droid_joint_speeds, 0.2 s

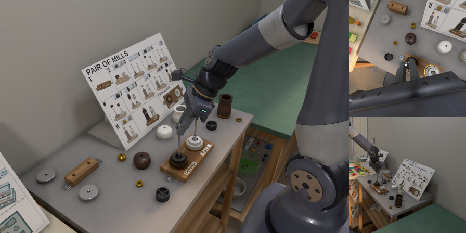R joints 22 17 113 36 43 93, 428 -50 157, 34 30 -89, 64 -77 -1, 12. Torso joints 532. Base. Camera 95 489 648, 45 -68 -58, -83 -55 1

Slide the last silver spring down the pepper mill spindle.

[0.00, 0.43, 0.16, 0.45, -0.45, -0.58, 1.00, 0.000, 0.000, 0.000, 0.00]
